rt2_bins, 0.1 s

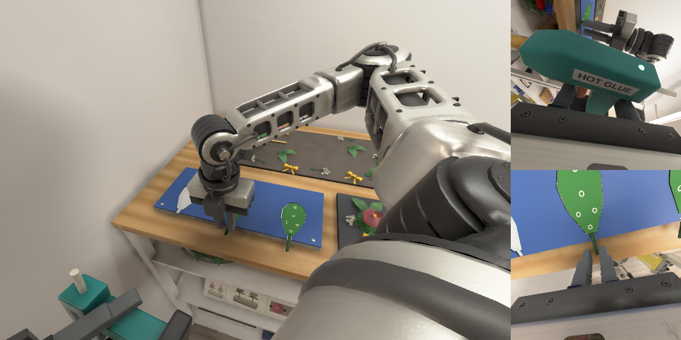R 334 -211 904, 1 1 -100, -88 -47 -1, 14. L 265 -16 979, 0 -98 -17, 0 -17 98, 53. Base. Head -46 40. Camera 100 -61 1282, 54 -55 -64, -71 -70 0

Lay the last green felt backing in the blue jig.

0 133 119 138 128 128 128 223 128 128 128 128 128 128 138 128 128 128 128 128
